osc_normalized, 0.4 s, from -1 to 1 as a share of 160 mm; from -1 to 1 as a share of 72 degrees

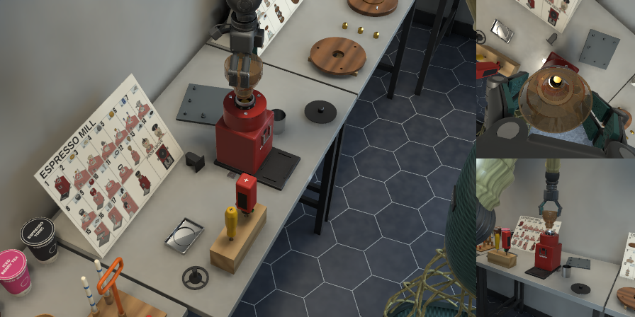R 747 -267 352, 1 0 -100, 1 -100 0, 98. Base. Camera 485 972 1452, 14 -64 -75, -98 -21 0

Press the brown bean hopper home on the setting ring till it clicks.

[-0.019, -0.041, -0.045, 0.000, 0.000, 0.000, -0.59, 0.000, 0.000, 0.000]
